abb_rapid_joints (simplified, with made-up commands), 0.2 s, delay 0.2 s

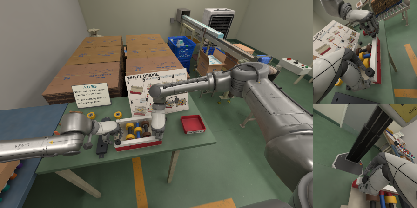R joints 76 43 -86 102 120 -76 -98, 494 -101 89, 0 0 -100, -96 29 0, 17, tips 15 26 134, 17 73 135, 7 47 80, -11 43 71. L joints 56 65 -84 130 43 -39 32, 505 129 89, 0 0 -100, -50 87 0, 18, tips 15 -26 134, 16 -74 135, 7 -47 80, -11 -43 71. Torso joints 801. Base. Camera 138 -14 664, 71 -13 -69, -18 -98 0
T_ROB_R: MoveAbsJ [76.4,43.2,-85.7,102.4,120.0,-76.1,-97.6], v10, fine, tool0;
T_ROB_R: g_MoveTo 17.3;
T_ROB_R: Set_thumb [14.6,26.5,133.9];
T_ROB_R: Set_index [17.0,73.2,135.1];
T_ROB_R: Set_middle [7.2,46.7,80.0];
T_ROB_R: Set_ring [-10.6,43.5,71.0];
T_ROB_L: MoveAbsJ [55.7,64.5,-83.9,129.9,42.8,-39.0,32.3], v10, fine, tool0;
T_ROB_L: g_MoveTo 17.9;
T_ROB_L: Set_thumb [14.6,-26.5,134.1];
T_ROB_L: Set_index [16.1,-74.0,135.1];
T_ROB_L: Set_middle [6.6,-47.1,79.8];
T_ROB_L: Set_ring [-10.5,-43.2,71.4];
Set_torso [801.3];
Set_base [0.0,0.0,0.0];

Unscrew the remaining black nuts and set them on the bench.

T_ROB_R: MoveAbsJ [77.2,41.5,-86.2,101.4,120.4,-75.5,-97.1], v40, fine, tool0;
T_ROB_R: g_MoveTo 17.4;
T_ROB_R: Set_thumb [14.7,25.8,133.9];
T_ROB_R: Set_index [15.8,74.6,135.2];
T_ROB_R: Set_middle [7.1,46.7,80.1];
T_ROB_R: Set_ring [-10.6,43.2,71.1];
T_ROB_L: MoveAbsJ [54.6,63.4,-83.4,131.2,40.2,-41.1,34.5], v30, fine, tool0;
T_ROB_L: g_MoveTo 18.2;
T_ROB_L: Set_thumb [13.9,-26.0,134.2];
T_ROB_L: Set_index [16.1,-74.6,135.5];
T_ROB_L: Set_middle [6.3,-47.5,79.2];
